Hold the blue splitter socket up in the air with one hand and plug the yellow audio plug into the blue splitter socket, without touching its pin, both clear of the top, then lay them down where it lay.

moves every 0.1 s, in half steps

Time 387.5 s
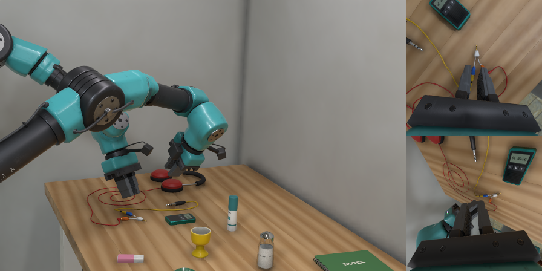C515 R484628646454579541539560430015 L456644647538589474441501419015

L471444532
L470460531
L474474527
L481484519
L490492508
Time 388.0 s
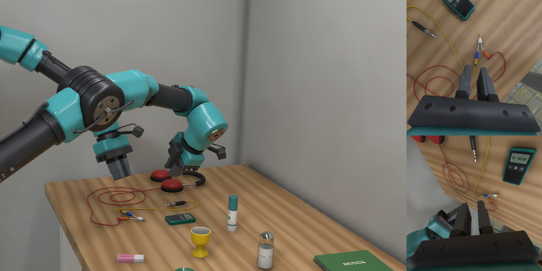C515 R484628646454579541539560430015 L449636654538589473441501419015

hold
hold
hold
hold
hold
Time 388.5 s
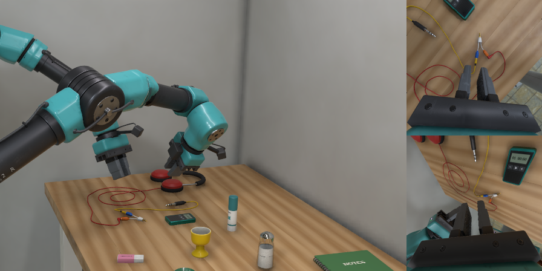C515 R484628646454579541539559430015 L449636654537589473441501419015

hold
hold
hold
hold
hold
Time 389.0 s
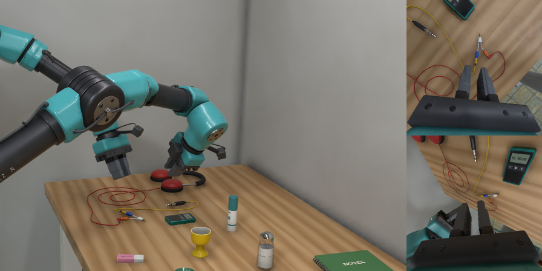C515 R484628646454579541539559430015 L449636654537589473441501419015

hold
hold
hold
hold
hold
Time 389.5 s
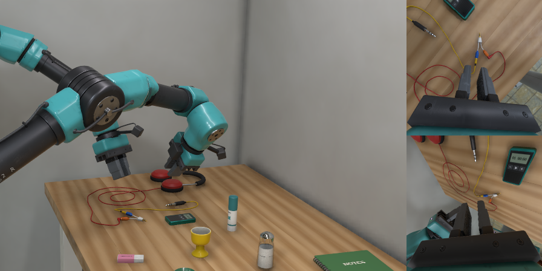C515 R484628646454579541539559430015 L449636654537589473441501419015

done
